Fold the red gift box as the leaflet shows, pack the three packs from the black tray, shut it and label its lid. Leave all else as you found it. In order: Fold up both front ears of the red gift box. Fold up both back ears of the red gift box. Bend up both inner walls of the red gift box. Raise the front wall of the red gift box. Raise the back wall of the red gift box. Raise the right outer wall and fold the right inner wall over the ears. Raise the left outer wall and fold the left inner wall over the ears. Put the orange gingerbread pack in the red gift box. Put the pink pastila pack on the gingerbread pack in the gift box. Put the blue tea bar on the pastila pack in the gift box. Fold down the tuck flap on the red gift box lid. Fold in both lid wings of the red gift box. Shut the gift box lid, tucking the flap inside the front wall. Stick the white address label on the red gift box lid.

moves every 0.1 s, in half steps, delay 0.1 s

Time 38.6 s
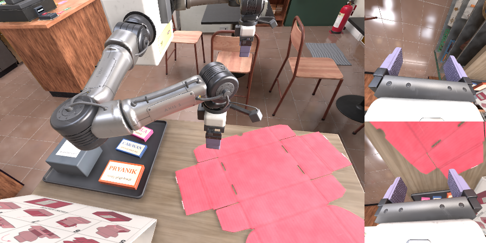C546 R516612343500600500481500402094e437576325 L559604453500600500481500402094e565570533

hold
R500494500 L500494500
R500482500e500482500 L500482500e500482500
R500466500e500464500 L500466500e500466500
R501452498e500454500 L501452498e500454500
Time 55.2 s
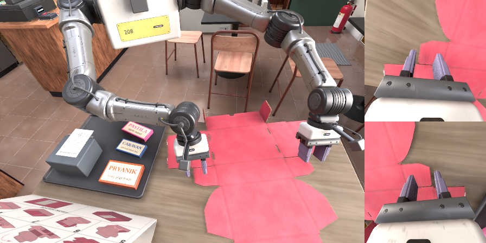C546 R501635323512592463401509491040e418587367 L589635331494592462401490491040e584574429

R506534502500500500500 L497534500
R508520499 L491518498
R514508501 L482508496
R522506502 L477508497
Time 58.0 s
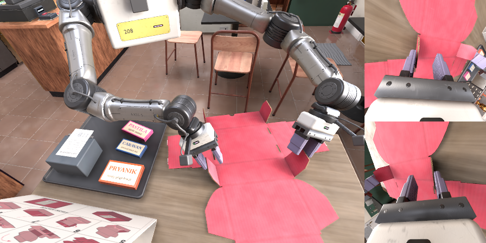C546 R516623325546582466412546492040e418590368 L574623330460582459412454492040e585575430

R555506505500500503500 L447508494500500497500
R555520508499500507500 L444520497501500493500
R552526508498500509500 L446526498502500491500
R546532506499500507500 L454534497502500494500
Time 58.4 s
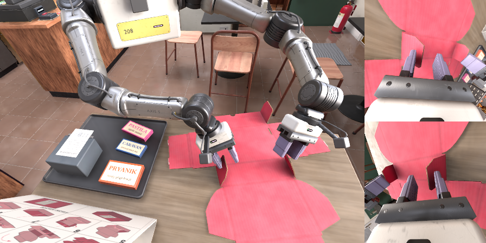C546 R526626326544584466410544492040e428588371 L565625329463583459410457492040e584575429

R538536504499500504500 L460538496501500496500
R526540503 L471540498
R517540501499500502500 L480538500
R510528500 L490528500
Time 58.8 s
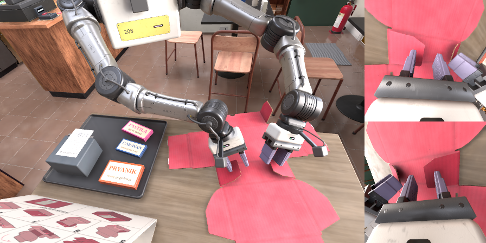C546 R534634327541585466409541492040e441587377 L557634328466585459409459492040e581579427

R502512501 L497512500501500498500
R490480500500500510500 L510482500500500490500
R476454499498500519500 L523456503502500481500
R460446496499500524500 L545446505501500476500
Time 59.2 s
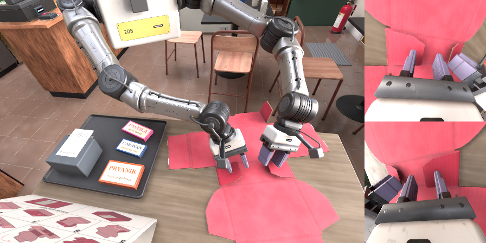C546 R532633327536587466407536492040e442587378 L557633329470586460407464492040e581579427

R444458494499500527500e469472468 L559456503503500474500e518458504
R432478493497500526500e459480468 L568478505503500474500e513466503
R428494497501500524500 L567494512506500477500
R448506528521498519500 L542506538521504486500
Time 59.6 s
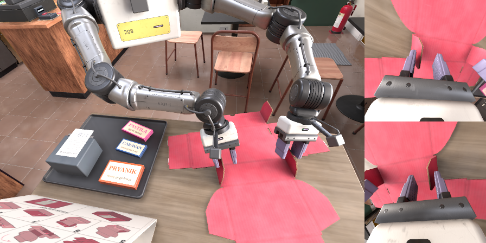C546 R521625325520591464402519491040e436581372 L570625330487591461402482491040e585571428

R472510562540494514500 L515510565542506495500
R481510576550492511500 L508510577551506499500
R474510571549494508500 L514510572550506501500
R456512552532498505500 L533510559533504500500
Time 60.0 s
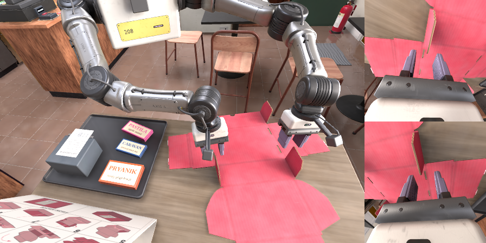C546 R514627337512599491401511491040e432583370 L575627343490599489401489491040e585568428

R439512536513498503500 L553512546
R423512524 L569514541
R418514520e410526485 L575514534e516496528
R414514516e407522488 L579512529
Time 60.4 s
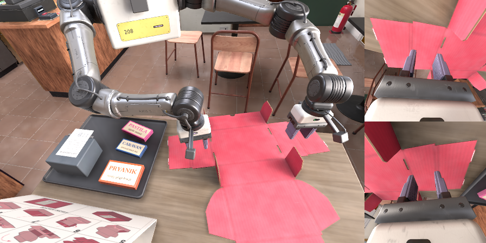C546 R500630345510599501401510491040e420590369 L587630352490599499401489491040e588568432

R415512515 L579510529
R414512516 L579512532
R421512517 L575510531
R450508509 L546506519
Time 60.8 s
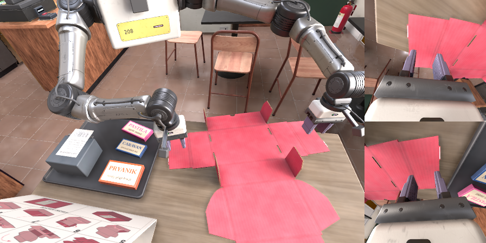C546 R482632348510599501401510491040e401594367 L603632359489599499401489491040e590568436

R483502502 L516502505
hold
L501500498
R500504500 L500506500
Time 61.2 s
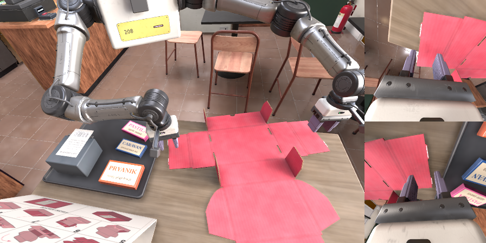C546 R478633349510599501401510491040e395596368 L608633360489599499401489491040e591568437

R504526495500500503500 L501526498500500497500
R508546493 L502546494
R508548496 L501548496500500497500
R506536499499500502500 L497536498
